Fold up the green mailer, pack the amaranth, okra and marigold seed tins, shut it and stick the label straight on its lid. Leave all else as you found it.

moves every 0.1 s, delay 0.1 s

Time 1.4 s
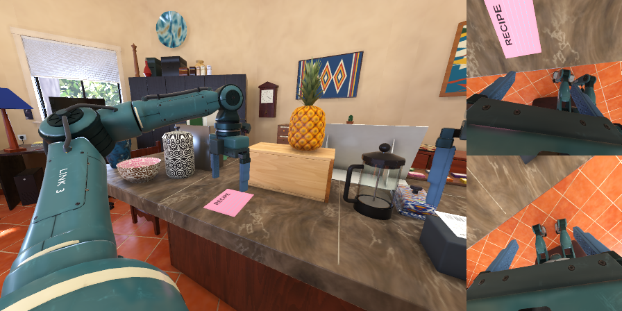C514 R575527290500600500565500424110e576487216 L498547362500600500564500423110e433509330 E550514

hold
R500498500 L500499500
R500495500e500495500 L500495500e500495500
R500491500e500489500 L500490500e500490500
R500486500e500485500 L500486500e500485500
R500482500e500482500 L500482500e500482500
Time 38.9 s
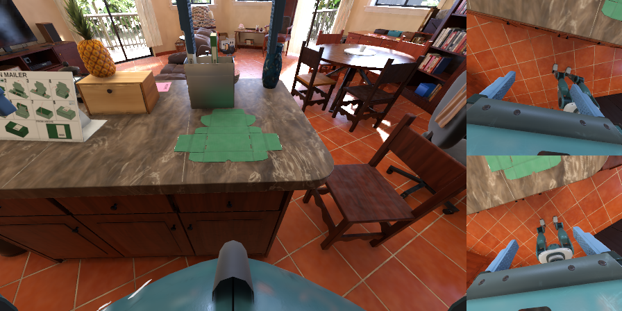C543 R501516327500600500600500500110e558476280 L397536314500600500600500499110e379498244 E500543

hold
hold
hold
B502500500
B510501501
B523503503
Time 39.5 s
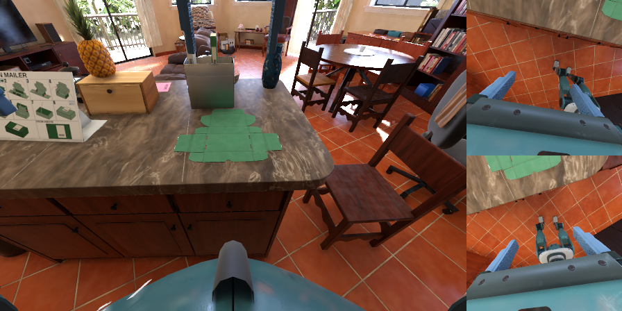C543 R501516327500600500600500500110e558476281 L397536315500600500600500499110e379498245 E500543

B537504504
B549506505
B556507506
B558507506
B555506506
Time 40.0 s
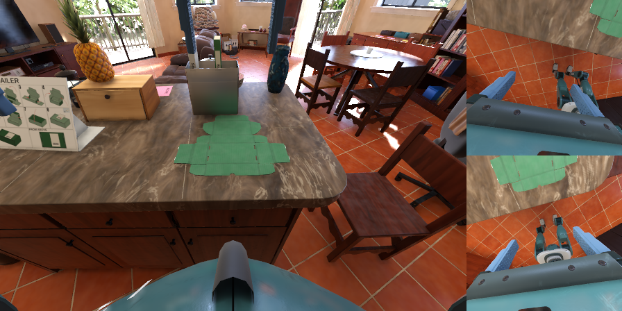C543 R501516327500600500600500500110e558475283 L397536314500600500600500499110e378498247 E500543

B550505506
B541505505
B528504503
B514502501
hold
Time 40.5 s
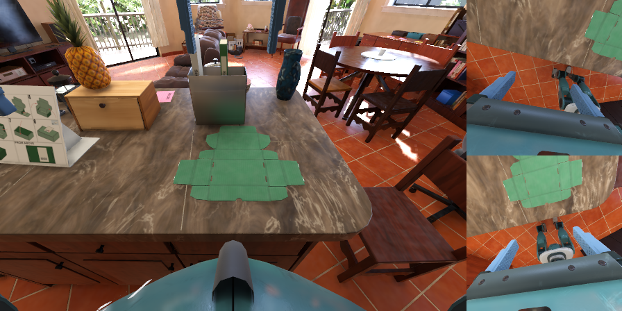C544 R501517327500600500600500500110e558475279 L397536314500600499600500499110e379498243 E500543

hold
hold
hold
hold
hold
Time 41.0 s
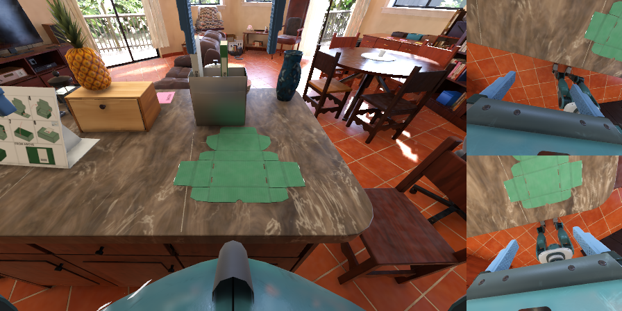C543 R501516327500600500600500500110e558475280 L397536314500600500600500499110e379498244 E500543

hold
hold
L498501500
L495503499501499499500
L490505498501497497500
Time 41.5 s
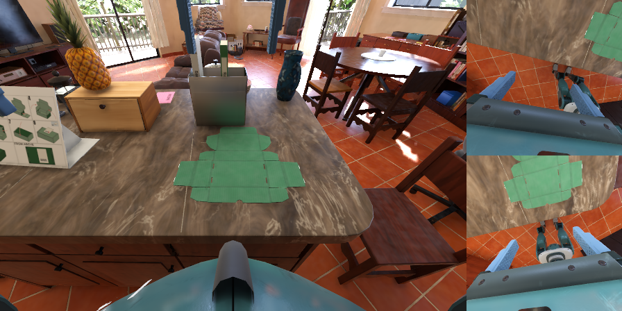C543 R501516327500600500600500500110e558475280 L396536314500600500600500499110e379499244 E500543

L485508498502496496500e493511492
L482513498502496495500e492514490
L480517497502496494500e490519490
L479522498502495493500e488525490
L480527499503495492500e487531491
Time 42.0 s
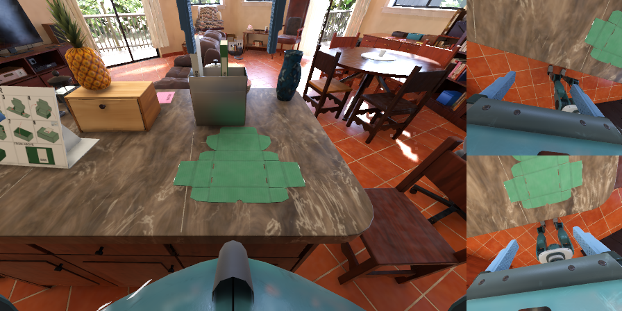C543 R501516327500600500600500500110e558475280 L387543313510599504599490507110e373509238 E500543

L482533501502496491500e488535494
L487538504502498491500e489539499
L494542508502499490500
L503545512501501490500e493543508
L512547517501504491500e497543514
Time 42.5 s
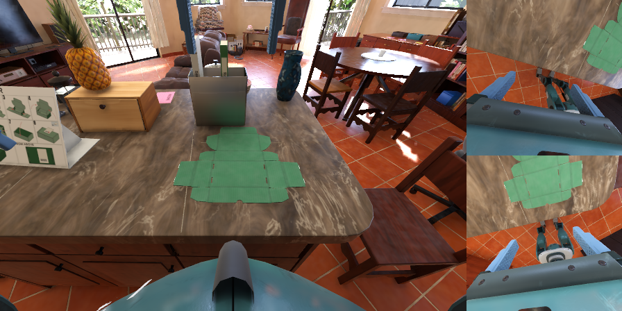C543 R501516327500600500600500500110e558475280 L381564316528596508595471511110e367532239 E500543

Re500501499 L522546522501506491500e500541521
L531545526501508492500e504541529
L536541530499505494500e508535534
L537539529495501497500e511528537
L539534529494499500500e514522540
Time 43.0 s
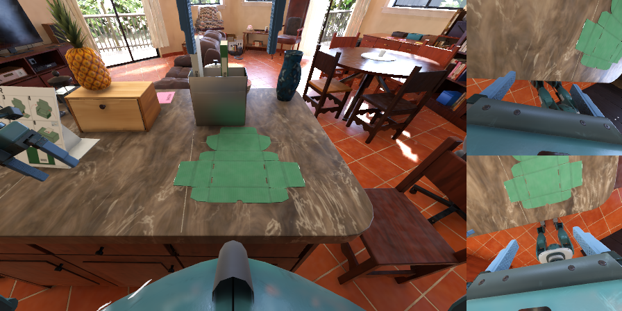C543 R501516327500600500600500500110e558476280 L397589329543590503590457502110e370553255 E500543

L541528529494500502500e516514540
L542523529495501505500e519507543
L541517528496502507500e521503542
L540512526497502509500e523498541
L536508524499502511500e522493535
